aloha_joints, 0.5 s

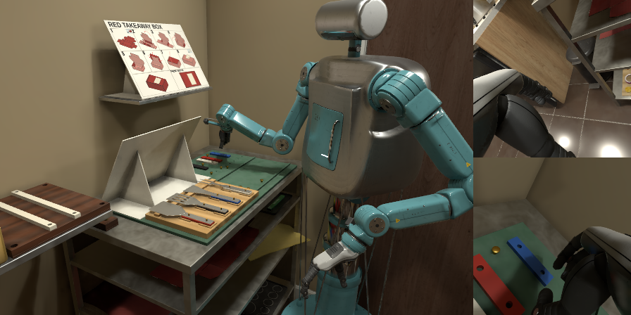R joints 16 12 30 102 -35 -105 77, 339 -559 937, 12 -9 -99, -48 -88 2, 19, tips 17 23 107, 17 71 107, 7 43 75. L joints -35 28 4 120 15 -43 16, 269 330 804, 0 0 -100, -100 0 0, 96, tips 15 12 123, 21 -106 124, 4 -106 125. Torso joints 400. Base. Camera 699 999 1432, -25 -91 -32, -96 26 0
[-0.615, 0.489, 0.065, 2.091, 0.260, -0.757, 0.271, 1.00, 0.015, 0.012, 0.123, 0.021, -0.106, 0.124, 0.004, -0.106, 0.125, 0.272, 0.201, 0.516, 1.784, -0.617, -1.834, 1.344, 0.20, 0.017, 0.023, 0.107, 0.017, 0.071, 0.107, 0.007, 0.043, 0.075, 0.400, 0.000, 0.000, 0.000]

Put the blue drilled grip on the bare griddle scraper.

[-0.616, 0.490, 0.065, 2.091, 0.261, -0.756, 0.271, 1.00, 0.015, 0.012, 0.123, 0.021, -0.106, 0.124, 0.004, -0.106, 0.125, 0.495, 0.345, 0.619, 1.233, -0.652, -1.770, 1.504, 0.21, 0.017, 0.022, 0.106, 0.017, 0.071, 0.108, 0.007, 0.043, 0.075, 0.400, 0.000, 0.000, 0.000]
